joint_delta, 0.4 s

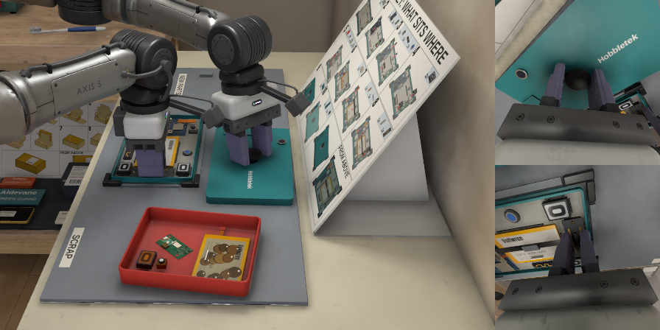R joints 86 5 -92 69 86 -86 55, 583 45 32, 0 0 -100, 16 -99 0, 12. L joints 85 10 -89 42 88 -77 -10, 727 107 36, 12 -10 -99, -66 -76 0, 35. Torso joints 280. Base. Camera 850 -690 518, -13 84 -53, 99 16 1

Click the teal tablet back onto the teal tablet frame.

R504500503501502496500499 L500500500500500500500465 B500500500
